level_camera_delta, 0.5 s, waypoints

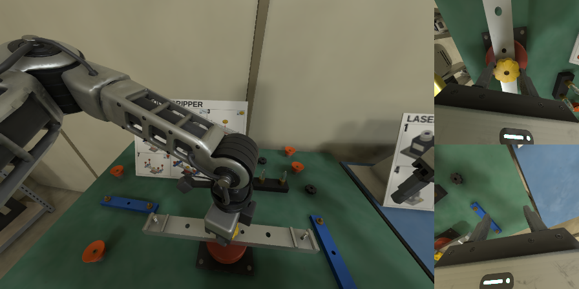R 434 284 165, 0 100 0, 92 0 -40, 70. L 24 350 147, 0 100 0, 44 0 90, 51. Base. Head 5 38. Camera 455, 0 61 79, 100 0 0

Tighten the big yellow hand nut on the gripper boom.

R500500500500500500500 L499500501501624500485 B500500500
